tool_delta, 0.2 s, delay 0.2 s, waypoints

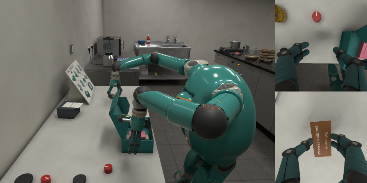R -168 568 1382, -10 99 11, 72 0 70, 45, tips 0 -29 145, 12 32 147, -12 33 146. L -10 514 704, -15 99 -1, -1 1 100, 65, tips 0 42 145, 12 -41 147, -12 -40 146. Base. Camera 636, 1 36 93, 100 -2 0

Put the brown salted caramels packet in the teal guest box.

R412480467502500484485t500516496i500483496m500491499 L500499501499500501500t500501500i500501499m500500500 B500500500
